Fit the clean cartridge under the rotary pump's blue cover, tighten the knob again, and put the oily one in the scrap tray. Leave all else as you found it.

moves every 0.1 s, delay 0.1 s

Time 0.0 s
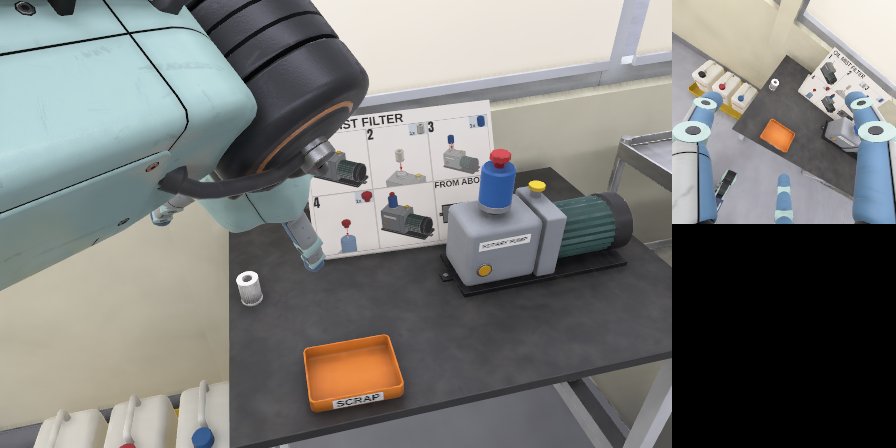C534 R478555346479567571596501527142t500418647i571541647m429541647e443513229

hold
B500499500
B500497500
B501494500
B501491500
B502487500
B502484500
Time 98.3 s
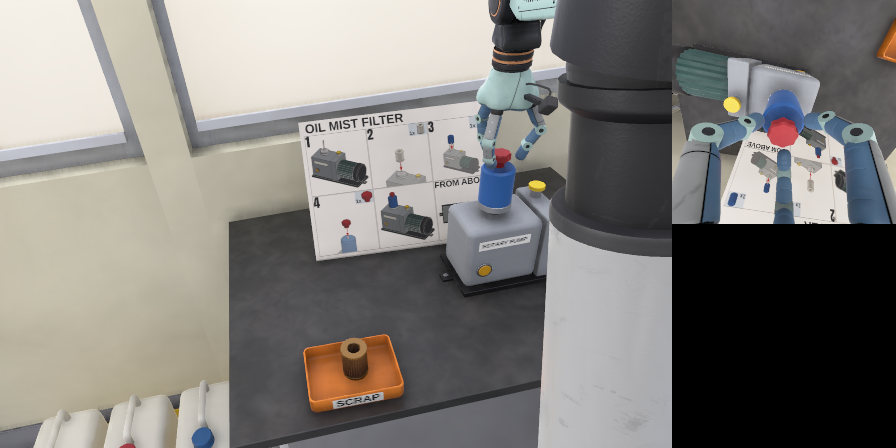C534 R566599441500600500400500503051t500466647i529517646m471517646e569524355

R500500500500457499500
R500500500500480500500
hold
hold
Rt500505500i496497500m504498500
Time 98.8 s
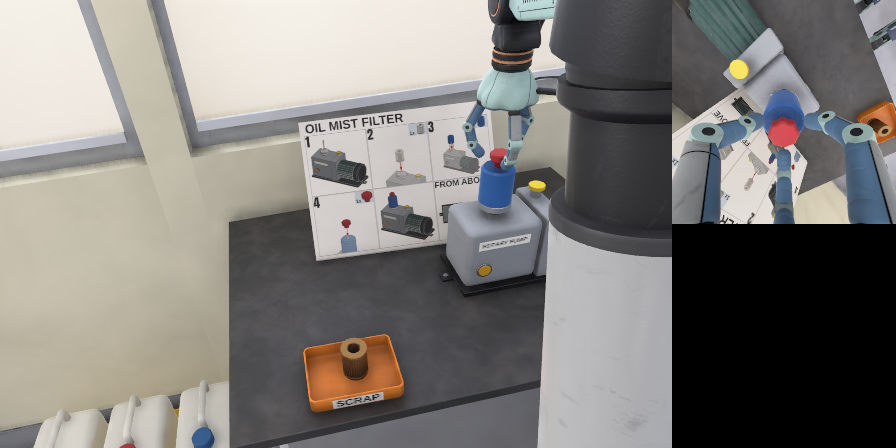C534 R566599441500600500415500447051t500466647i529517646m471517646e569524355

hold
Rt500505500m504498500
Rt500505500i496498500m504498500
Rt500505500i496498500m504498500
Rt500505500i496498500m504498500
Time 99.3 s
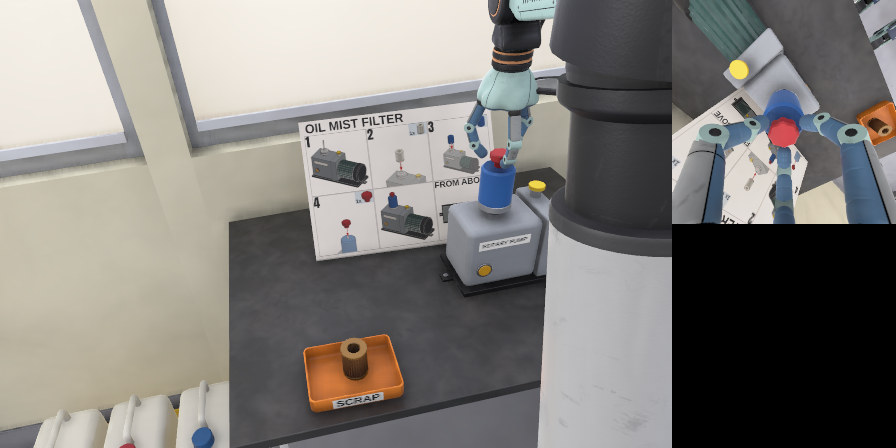C534 R566599441500600500415500447038t500474647i524514646m477514646e569524355

Rt500503500i496498500m504498500
Rt500500499i496498500m503498500
Ri500499500m504497500
Rt500507497i493496497m506496497
Rt500520492i478487488m521488488
Rt500530485i466481477m532482477
R500499500500504500500t500524488i472484482m526485483
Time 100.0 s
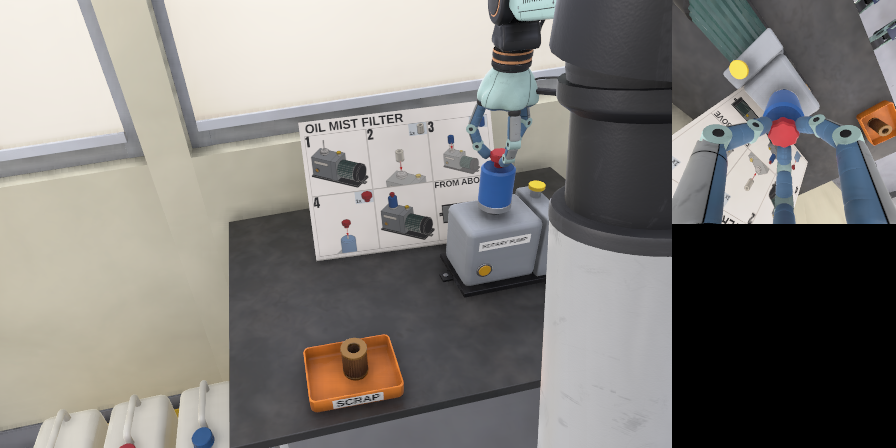C534 R566599441500600500415500447029t500477646i520512646m482512646e569524355

R500499500500523500500t500523489
R500499500500544500500m525484484
R500499500500554500500t500524488i471483481m527483482
R499499500500555500500t500527485i468481477m530481478
R499499499500556500500t500530483i465479473m533479474
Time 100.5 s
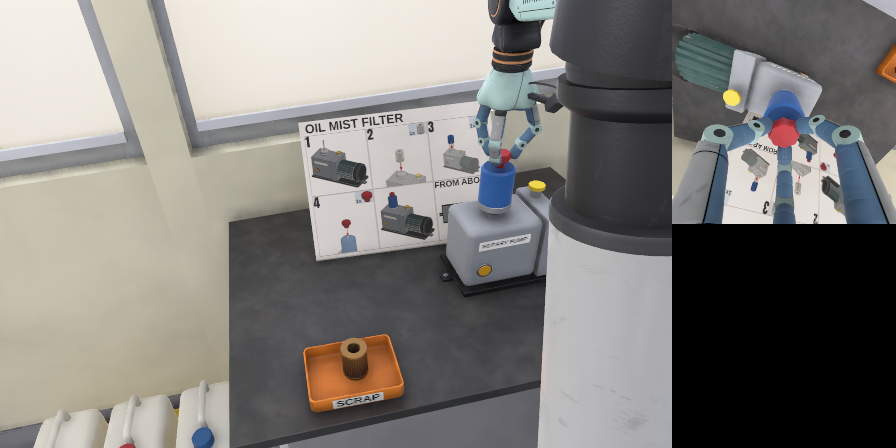C534 R566599442501600500402501519029t500477646i520512646m482511646e569524355

R499499499501556501500t500531482i464478471m535479472
R499499500501554501500i465478472
R499499500500555500500
R499499500500555500500
R499499500500555501500
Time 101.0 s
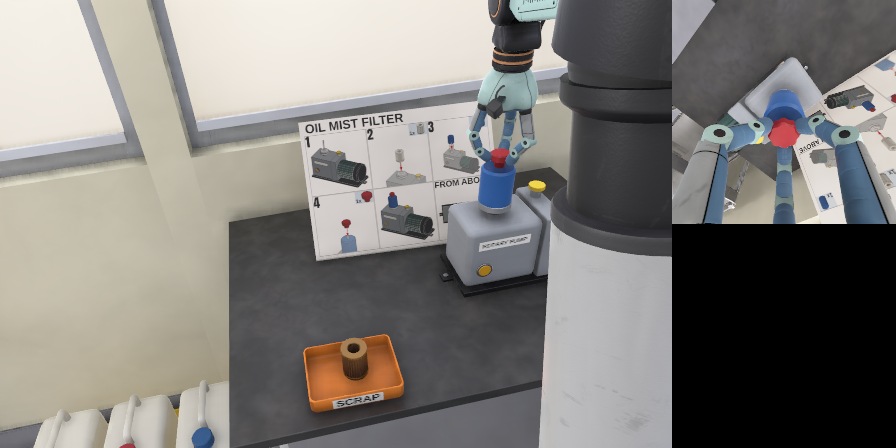C534 R566599442501600500458500591029t500477646i519512646m481511646e569524355

R499499500500556501500
R499499500500555500500
R498499500500554500500
R498499500501555500500
R498499500501555500500
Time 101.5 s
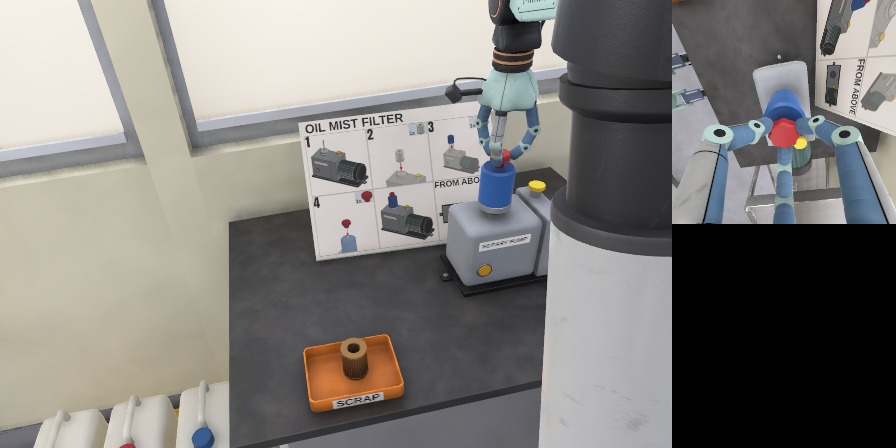C534 R567599441501600500567500575029t500478646i519512646m481512646e569524355

R498499500500554501500
R499499501500555501500
R499499501500556500500
R499499501501555500500
R499499501501555500500
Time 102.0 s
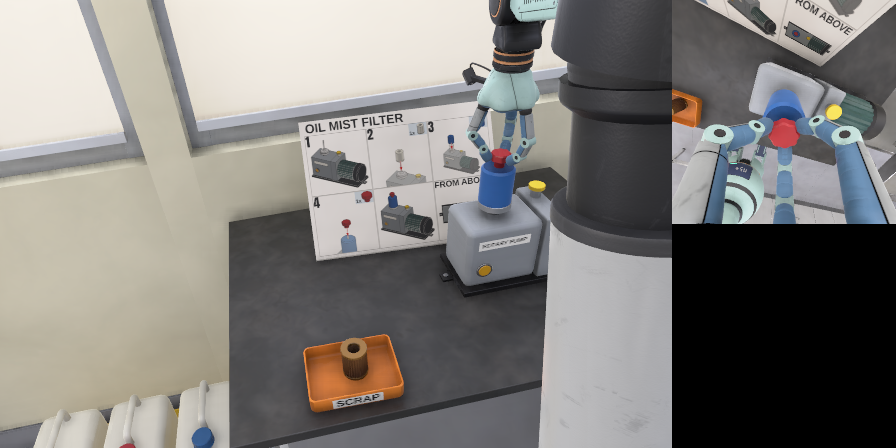C534 R566599441500600500598500481029t500478646i519512646m481512646e569524355

R499499501500556500500
R499499501500555500500
R499499501500555500500
R499499501500551500500t500530483i465476471m534477472
R499499501500532500500
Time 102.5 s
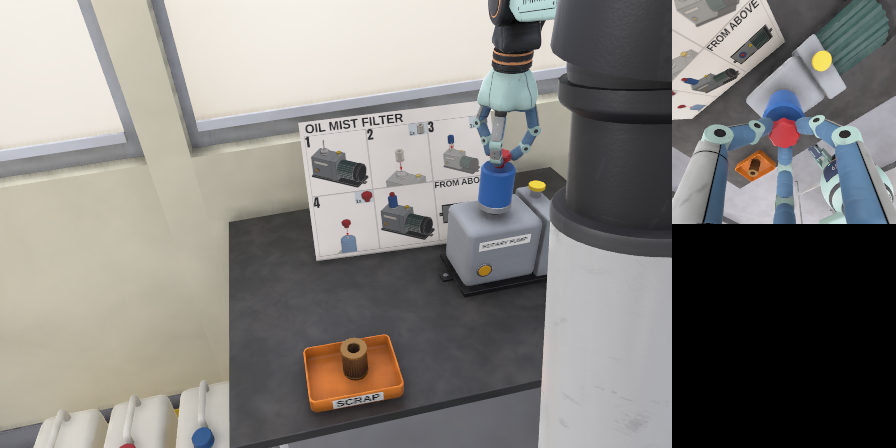C534 R566599441500600499534499406029t500478646i519512646m482512646e569524355

hold
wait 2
Rt500516493i480487489m519487489
Rt500499500i499500500m501500500
Rt500498500i502501500m498501500
Rt500496500i503502500m497502500
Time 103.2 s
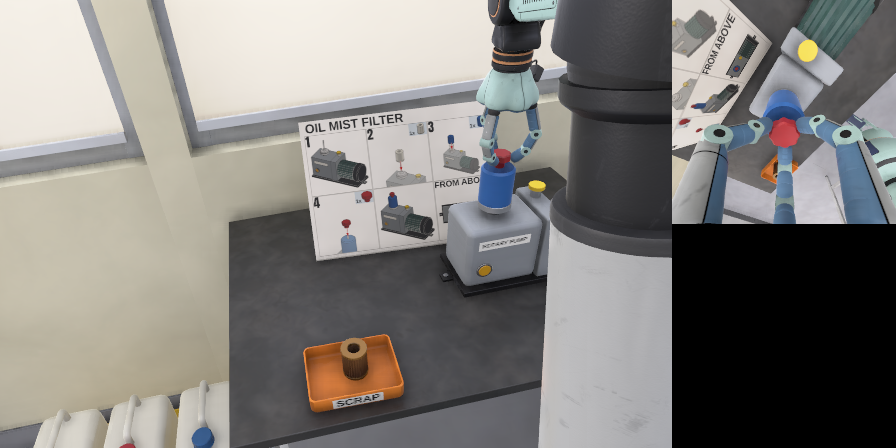C534 R566599441500600500525499403032t500476646i521513647m481513646e569524355

R500500500t500491500i507503500m492504500
Ri508503499m490504500
Ri506503500m493503501
Ri503501500m497501500
R500500500500488500500m499500500
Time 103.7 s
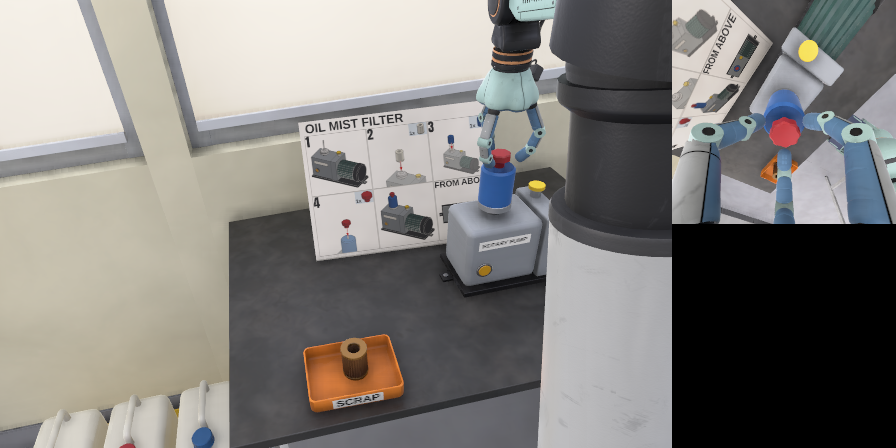C534 R566599441500600500525500403051t500467646i529517646m471517647e569524355

R500500500500467500500
R500500500500452500500
R500500500500447500500
R500500500500447500500
R500500500500446500500
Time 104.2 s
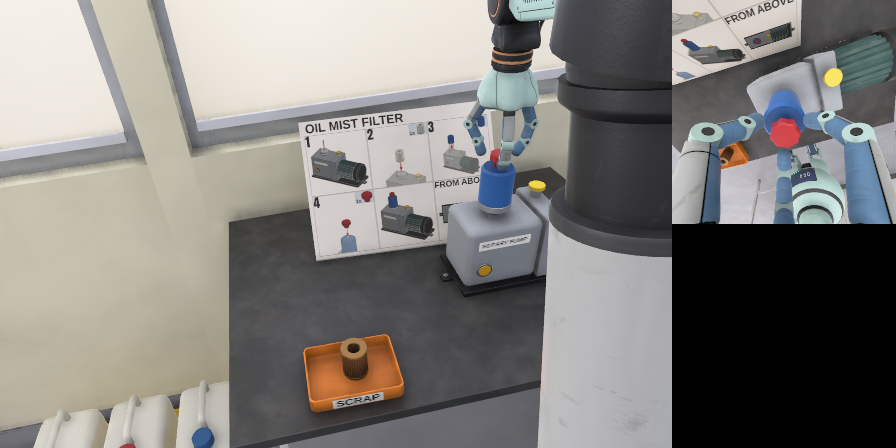C534 R566599441500600500588499453051t500467646i530517646m471517646e569524355

R500500500500446500500
R500500500500446500500
R500500500500446500500
R500500500500447500500
R500500500500446500500
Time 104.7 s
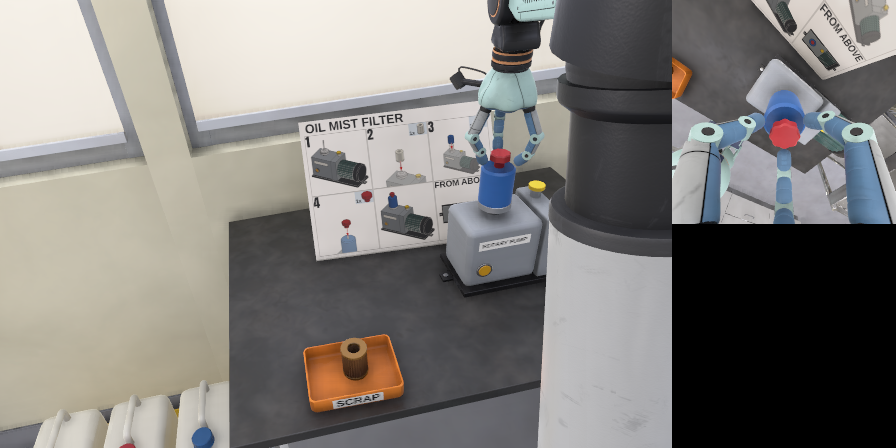C534 R566599441500600500586500551051t500467646i530517646m471517646e569524355

R500500500500446500500
R500500500500447500500
R500500500500446500500
R500500500500446500500
R500500500500446500500
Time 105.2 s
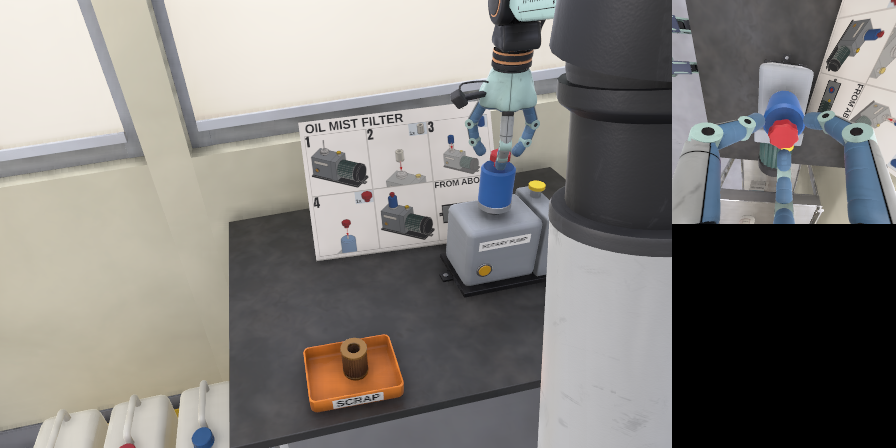C534 R566599441500600500502500600051t500467646i530517646m471517646e569524355

R500500500500446499500
R500500500500446499500
R500500500500447500500
R500500500500446500500
R500500500500446500500
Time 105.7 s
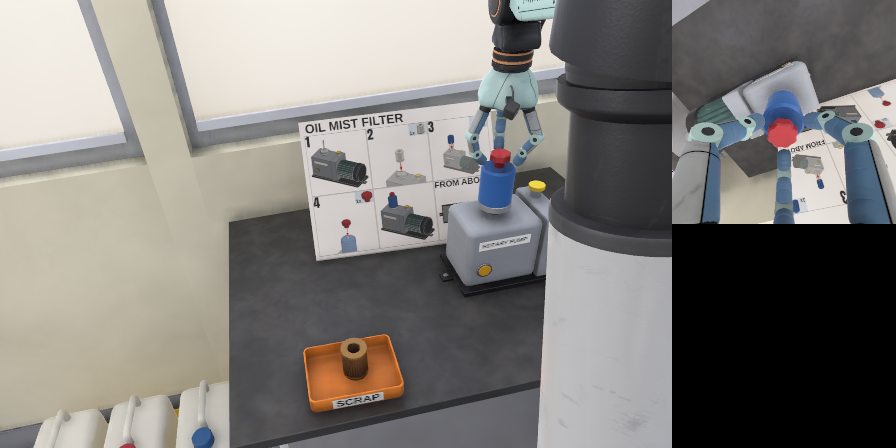C534 R566599441500600500421500562051t500467646i530517646m471517646e569524355

R500500500500447499500
R500500500500446499500
R500500500500447500500
R500500500500458500500
R500500500500481500500
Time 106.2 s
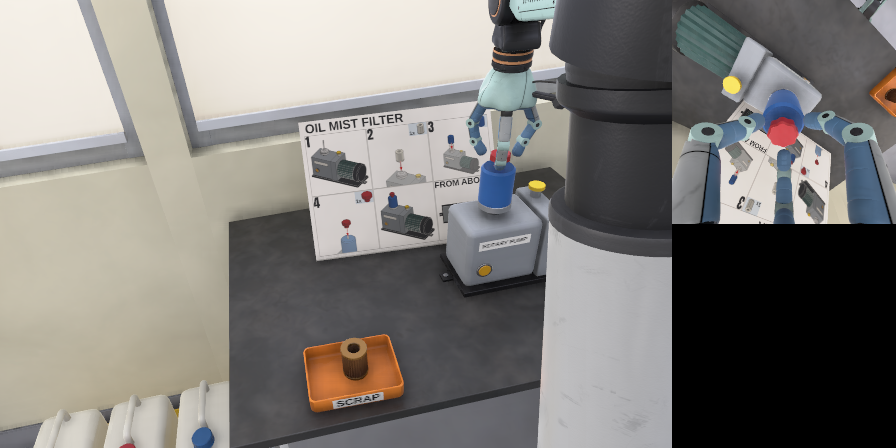C534 R566599441500600500407500462051t500467646i530517646m471517646e569524355

R500500500500495500500
hold
hold
Rt500504500i496498500m504498500
hold
Ri496498500m504498500
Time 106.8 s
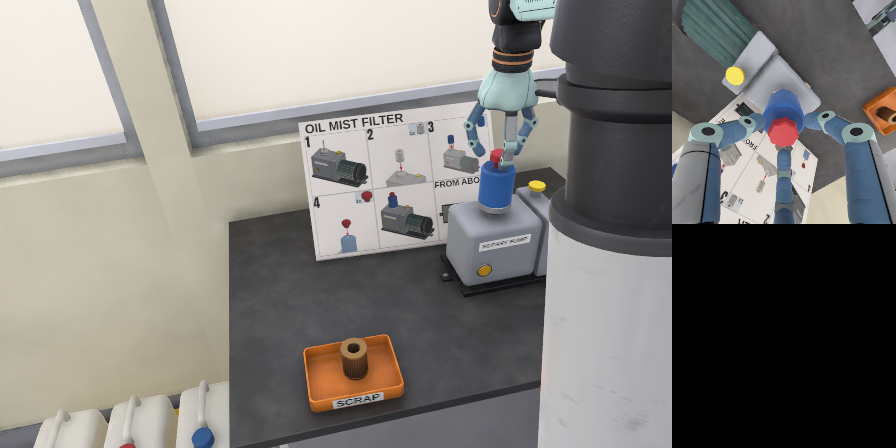C534 R566599441500600500409500458050t500467646i529516646m471517646e569524355

Rt500504500i496498500m504498500
Ri496498500m504498500
Rt500504500i496498500m504498500
Rt500504500i496498500m504497500
Rt500501500i496498500m504497500
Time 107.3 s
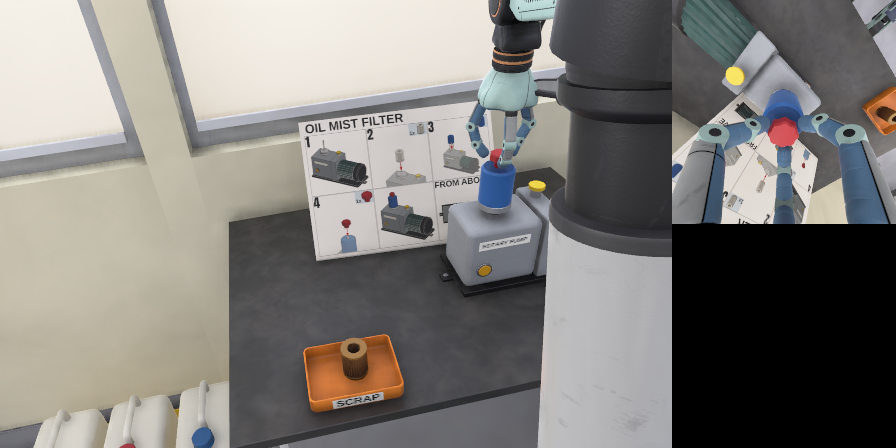C534 R566599441500600500409500458036t500474646i522513646m478513646e569524355

Rt500498500i496498500m504497500
Rt500505498i493496497m506496497
Rt500519492i479488488m521488488
Rt500529485i466481475m533481475
R500499500500512500500t500531483i463479471m536479471
R500499500500534500500
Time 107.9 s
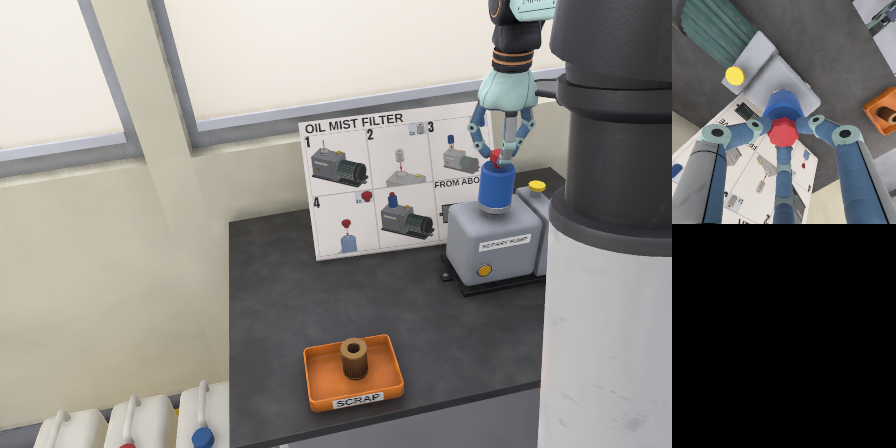C534 R566599441500600500409500458030t500476646i520512646m481511646e569524355

R500499500500549500500m535480472
R500499500500553500500
R500499500500553500500
R500499499500554500500
R499499499500554501500
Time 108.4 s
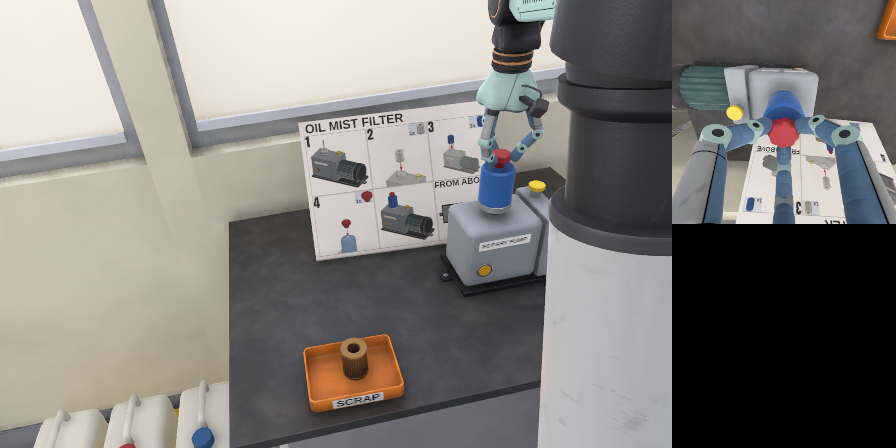C534 R566599442501600500413501549029t500477645i519511646m481511645e569524355

R499499499500554501500
R499499499500553500500
R499499499500554500500
R499499499500554500500
R499499500500553501500
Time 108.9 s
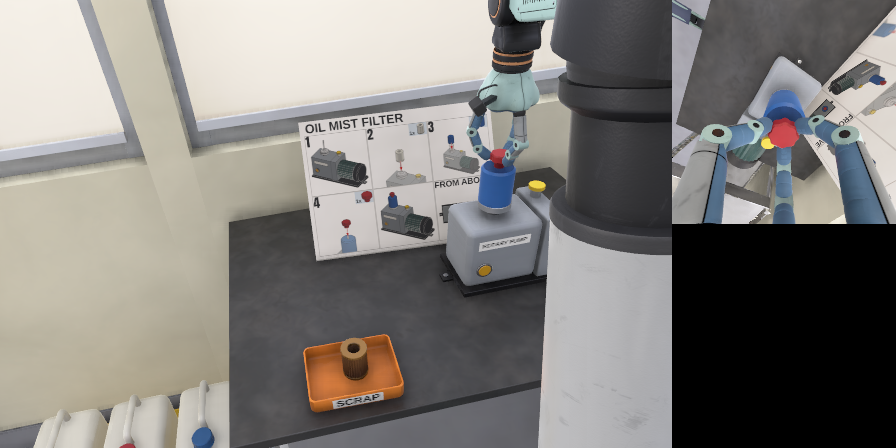C534 R566599441501600500497500600029t500477645i519512646m481511646e569524355

R499499500500553501500
R498499500500554500500
R498499500500554500500
R498499500501555500500
R498499500501554500500
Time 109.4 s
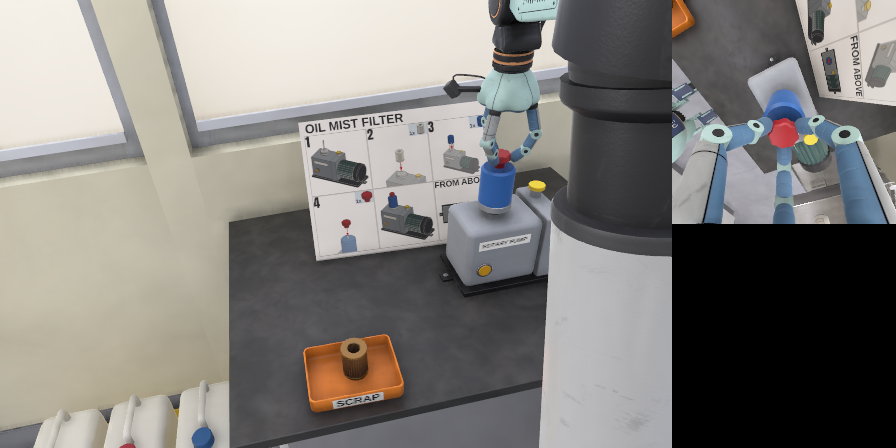C534 R567599441500600499584500554029t500477645i519512646m481511645e569524355

R498499500500553500500
R498499501500555501500
R499499501501554501500
R499499501501554500500i463481472
R499499501500554500500
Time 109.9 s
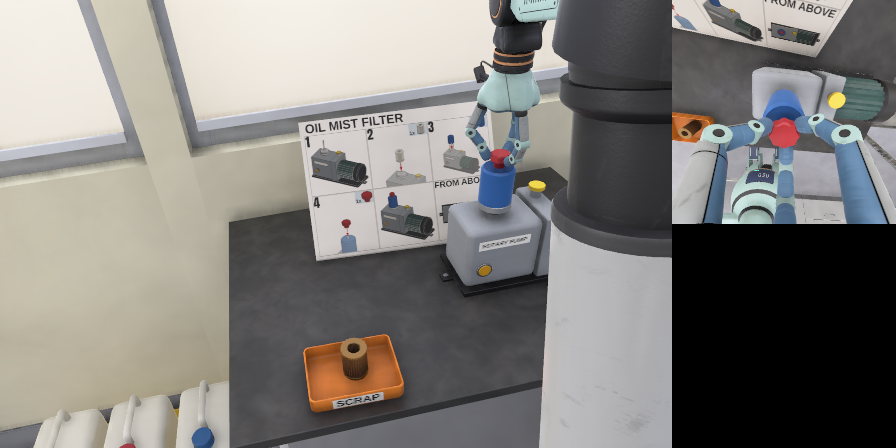C534 R566599441500600500591500459029t500477645i521510646m484514645e569524355

R499499502500543500500i460483471m531475473
R500499502500520500500i458486472m528473474
Ri457488471m526470474
hold
R501499502500501500500i456489471m525469474
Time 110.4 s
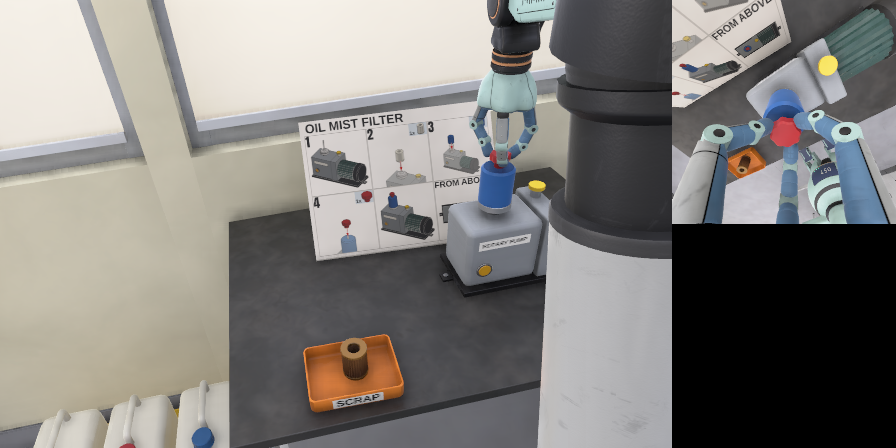C534 R566599441500600500561500421029t500478645i524507646m488517645e568524355

Rt500515493i475491488m516484489
Rt500501500i500499500m501500500
Rt500498500i502501500m499501500
Rt500496500i503502500m497501500
Rt500489500i507506500m488503500
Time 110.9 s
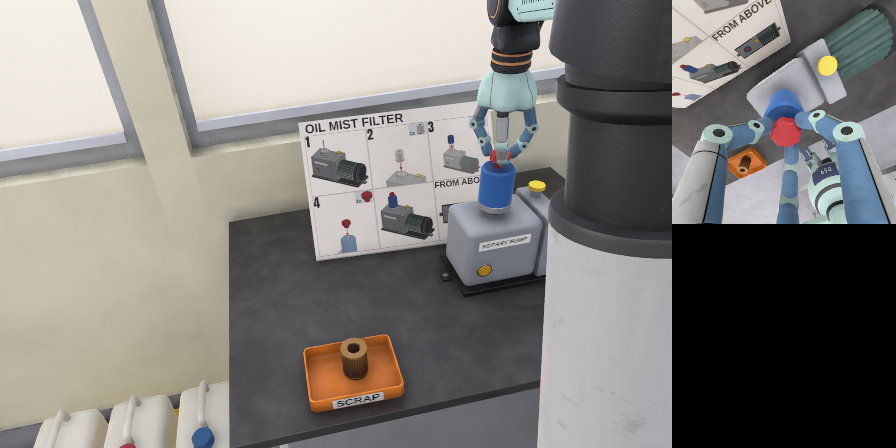C534 R566599441500600500561500421033t500477646i525508646m486519646e569524355

Rt500486501i508508500m484504500
Rt500490501i505508500m483501500
Rm491499501
Rm497497500
Rm500498500
